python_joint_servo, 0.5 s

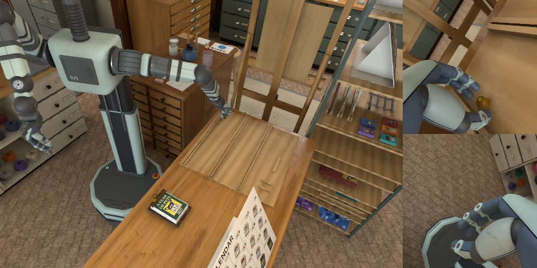R joints 147 -13 26 117 11 -30 113, 405 -44 263, 0 51 -86, 1 -86 -51, 14, tips 12 25 105, 20 52 105, 6 52 105, -8 34 55. L joints 126 96 -72 79 -5 15 61, -214 625 30, 1 1 -100, 83 -56 0, 28, tips 13 -19 104, 20 -60 106, 5 -59 105, -8 -34 55. Torso joints 822. Base. Camera 986 643 1048, -70 -9 -71, -17 98 4
right.servo_j([2.562, -0.221, 0.452, 2.036, 0.193, -0.532, 1.967])
right.gripper.move(0.014)
right.move_thumb(0.012, 0.025, 0.105)
right.move_index(0.020, 0.052, 0.105)
right.move_middle(0.006, 0.052, 0.105)
right.move_ring(-0.008, 0.034, 0.055)
left.servo_j([2.192, 1.679, -1.260, 1.385, -0.096, 0.266, 1.061])
left.gripper.move(0.028)
left.move_thumb(0.013, -0.019, 0.104)
left.move_index(0.020, -0.060, 0.106)
left.move_middle(0.005, -0.059, 0.105)
left.move_ring(-0.008, -0.034, 0.055)
torso.move(0.822)
base.move(0.000, 0.000, 0.000)

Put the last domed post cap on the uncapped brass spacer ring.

right.gripper.move(0.015)
left.servo_j([2.217, 1.717, -1.241, 1.340, -0.058, 0.258, 1.043])
left.move_middle(0.005, -0.058, 0.105)
